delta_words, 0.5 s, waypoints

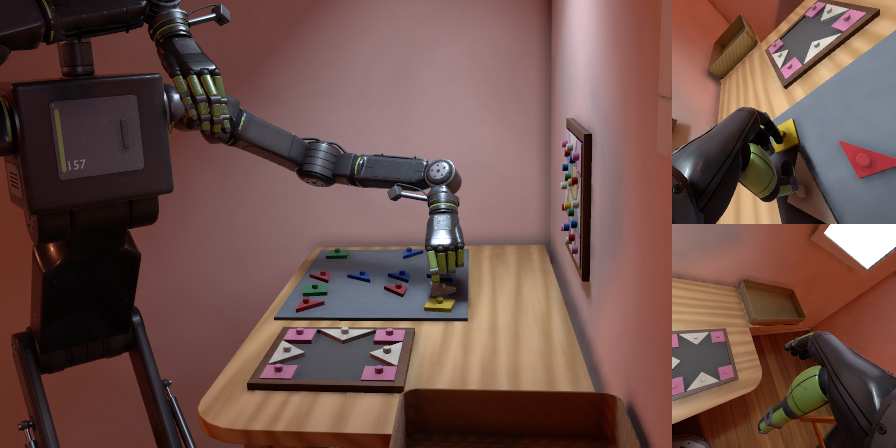R -212 114 1229, 0 100 0, 56 0 -83, 96, tips 15 -12 123, 21 106 124, 4 106 125, -13 107 122, -28 104 102. L 178 485 1517, 0 100 0, 16 0 99, 14, tips 17 -26 107, 17 -67 108, 7 -44 74, -10 -40 66, -21 -40 59. Base. Camera 1311, -1 23 97, 100 6 0

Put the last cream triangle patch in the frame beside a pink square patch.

R right 0 tipaway 0 L right 17 down 16 away 44 cw 1 open 1t500500500i500499500m500500500l499500499 B500500500
